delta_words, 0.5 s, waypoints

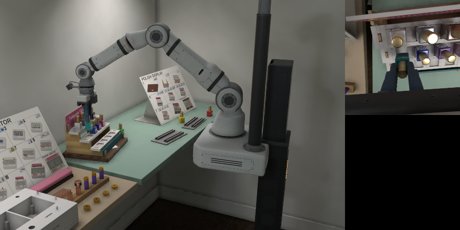R -386 622 1842, 0 100 0, 24 0 97, 17. Camera 807, 0 31 95, 100 -1 0

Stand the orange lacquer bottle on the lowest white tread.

R down 24 near 2 tipaway 0 close 6
